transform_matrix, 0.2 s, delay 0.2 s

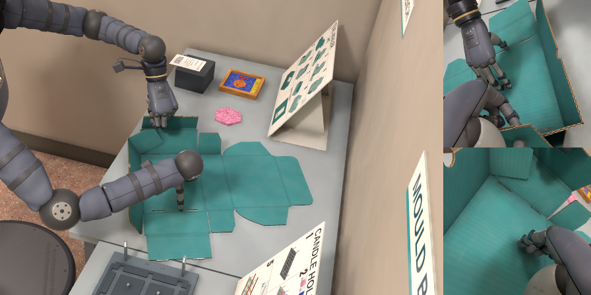R 578 -169 775, 4 2 -100, 14 99 3, 96, tips 14 -12 122, 21 105 124, 3 106 125, -13 107 122, -28 104 102. L 516 5 878, -5 22 -97, -29 93 22, 5, tips 13 -27 112, 21 -43 104, 6 -51 70, -10 -43 56, -22 -41 51. Base. Camera 375 -1282 1838, 21 76 -62, 98 -18 11
right matrix: -0.990 0.139 0.035 0.578 0.140 0.990 0.023 -0.169 -0.032 0.028 -0.999 0.775; gripper: 0.096; thumb: 0.014 -0.012 0.122; index: 0.021 0.105 0.124; middle: 0.003 0.106 0.125; ring: -0.013 0.107 0.122; little: -0.028 0.104 0.102
left matrix: -0.955 -0.293 -0.047 0.516 -0.297 0.930 0.219 0.005 -0.021 0.223 -0.975 0.878; gripper: 0.005; thumb: 0.013 -0.027 0.112; index: 0.021 -0.043 0.104; middle: 0.006 -0.051 0.070; ring: -0.010 -0.043 0.056; little: -0.022 -0.041 0.051
base: 0.000 0.000 0.000

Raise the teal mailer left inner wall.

right matrix: -0.991 0.136 -0.001 0.577 0.136 0.991 0.000 -0.170 0.001 0.000 -1.000 0.749; thumb: 0.016 -0.007 0.123; index: 0.021 0.106 0.124; middle: 0.004 0.112 0.126
left matrix: -0.949 -0.309 -0.065 0.521 -0.316 0.927 0.201 -0.026 -0.002 0.212 -0.977 0.866; gripper: 0.000; thumb: 0.019 -0.041 0.100; index: 0.023 -0.036 0.098; middle: 0.006 -0.048 0.068; little: -0.021 -0.041 0.051
base: 0.000 0.000 -0.001
